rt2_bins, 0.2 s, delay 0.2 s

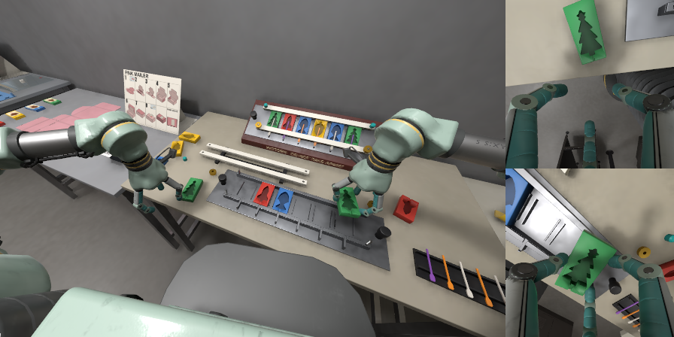R 426 -235 109, 0 0 -100, -1 -100 0, 64, tips 0 -44 147, 32 20 146, -33 19 146. L 351 339 94, 0 0 -100, 18 -98 0, 75, tips 0 47 147, 39 -23 146, -39 -23 146. Base. Camera 103 15 541, 68 11 -73, 16 -99 0

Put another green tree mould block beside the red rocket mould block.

0 128 128 128 128 128 128 168 128 128 128 128 128 128 128 128 128 128 128 128 128 128 128 120 128 128 128 128 128 128 128 128 128 136 149 112
